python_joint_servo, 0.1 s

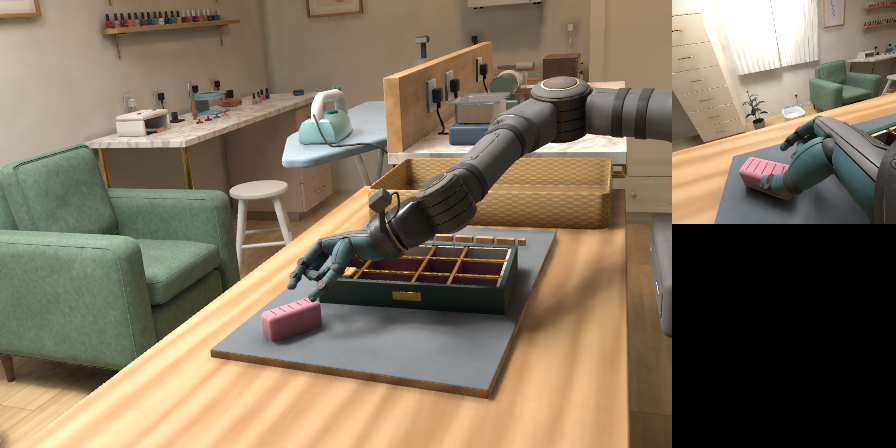R joints 22 85 76 96 28 -58 -23, 616 278 67, 47 66 -59, 81 -59 0, 26, tips 13 13 105, 13 66 105, 6 37 63. Torso joints 524. Base. Camera 253 1054 409, 36 -89 -29, -93 -35 -8
arm.servo_j([0.384, 1.478, 1.328, 1.668, 0.496, -1.014, -0.409])
arm.gripper.move(0.026)
arm.move_thumb(0.013, 0.013, 0.105)
arm.move_index(0.013, 0.066, 0.105)
arm.move_middle(0.006, 0.037, 0.063)
torso.move(0.524)
base.move(0.000, 0.000, 0.000)

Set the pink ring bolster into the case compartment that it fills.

arm.servo_j([0.318, 1.511, 1.305, 1.580, 0.473, -0.991, -0.400])
arm.gripper.move(0.025)
arm.move_thumb(0.013, 0.012, 0.105)
arm.move_index(0.012, 0.065, 0.105)
